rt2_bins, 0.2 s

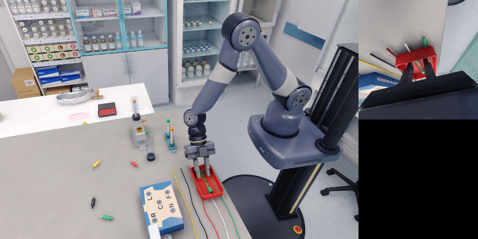R 442 137 21, -6 56 -83, -99 -11 0, 29. Base. Camera 648 677 730, -16 -77 -61, -98 19 1

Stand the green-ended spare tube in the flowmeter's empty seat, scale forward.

0 128 128 143 127 127 130 173 128 128 128
